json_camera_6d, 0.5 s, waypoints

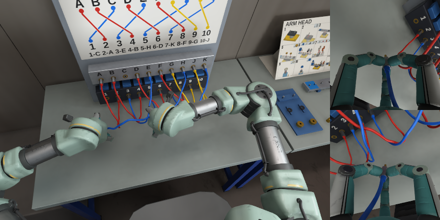R -28 42 799, -17 7 98, 67 74 6, 9, tips 0 -14 131, 10 6 131, -11 6 131. L -247 78 782, -15 6 99, 0 -100 6, 10, tips 0 15 131, 10 -3 131, -12 -4 131. Base. Camera 1698, 3 -57 -82
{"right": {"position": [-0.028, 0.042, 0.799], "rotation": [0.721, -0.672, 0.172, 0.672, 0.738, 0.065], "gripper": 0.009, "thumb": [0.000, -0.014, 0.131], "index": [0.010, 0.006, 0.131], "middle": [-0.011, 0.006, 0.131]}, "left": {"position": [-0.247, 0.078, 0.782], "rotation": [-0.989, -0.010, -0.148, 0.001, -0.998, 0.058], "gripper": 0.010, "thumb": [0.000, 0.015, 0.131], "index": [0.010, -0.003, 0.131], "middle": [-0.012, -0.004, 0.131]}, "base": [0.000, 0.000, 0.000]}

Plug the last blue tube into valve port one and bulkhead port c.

{"right": {"position": [-0.110, -0.030, 0.741], "rotation": [0.600, -0.799, -0.041, 0.753, 0.546, 0.368], "gripper": 0.000, "thumb": [0.000, -0.008, 0.127], "index": [0.000, 0.001, 0.124], "middle": [-0.001, 0.000, 0.124]}, "left": {"position": [-0.316, 0.073, 0.841], "rotation": [-0.975, 0.139, -0.174, -0.054, -0.907, -0.418], "gripper": 0.000, "thumb": [0.000, 0.002, 0.121], "index": [-0.001, 0.005, 0.122], "middle": [0.002, 0.007, 0.118]}, "base": [0.000, 0.000, 0.000]}
